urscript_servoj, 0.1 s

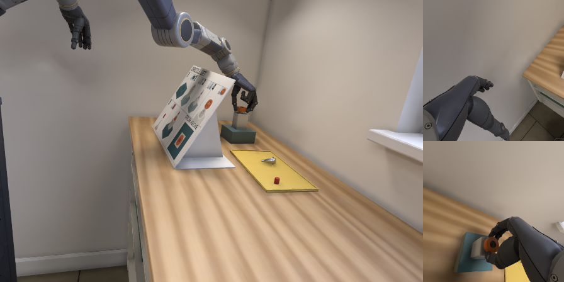R joints 4 54 -3 25 -34 -64 74, 674 -338 970, 1 0 -100, 42 -91 0, 29, tips 14 24 124, 24 68 126, 7 68 125, -10 41 57, -22 41 51. L joints 62 43 -93 131 11 -109 70, 387 200 1131, 0 -1 -100, -91 -42 0, 96, tips 15 12 123, 21 -106 124, 4 -106 125, -13 -107 122, -28 -104 102. Torso joints 788. Base. Camera -421 -699 1184, 88 38 -30, 43 -90 12
servoj([0.0740, 0.9424, -0.0499, 0.4357, -0.5872, -1.1177, 1.2946]) # right
rq_move(177) # right
set_thumb([0.014, 0.024, 0.124]) # right
set_index([0.024, 0.068, 0.126]) # right
set_middle([0.007, 0.068, 0.125]) # right
set_ring([-0.010, 0.041, 0.057]) # right
set_little([-0.022, 0.041, 0.051]) # right
servoj([1.0783, 0.7551, -1.6168, 2.2912, 0.1934, -1.8961, 1.2176]) # left
rq_move(0) # left
set_thumb([0.015, 0.012, 0.123]) # left
set_index([0.021, -0.106, 0.124]) # left
set_middle([0.004, -0.106, 0.125]) # left
set_ring([-0.013, -0.107, 0.122]) # left
set_little([-0.028, -0.104, 0.102]) # left
set_torso([0.788])
set_base([0.000, 0.000, 0.0000])

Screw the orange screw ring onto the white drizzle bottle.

servoj([0.0834, 0.9124, -0.0507, 0.4942, -0.5676, -1.1042, 1.2050]) # right
rq_move(171) # right
set_thumb([0.015, 0.022, 0.124]) # right
set_index([0.024, 0.070, 0.126]) # right
set_middle([0.007, 0.070, 0.125]) # right
set_ring([-0.010, 0.040, 0.058]) # right
set_little([-0.021, 0.041, 0.052]) # right
servoj([1.0779, 0.7547, -1.6172, 2.2951, 0.1928, -1.8996, 1.2189]) # left
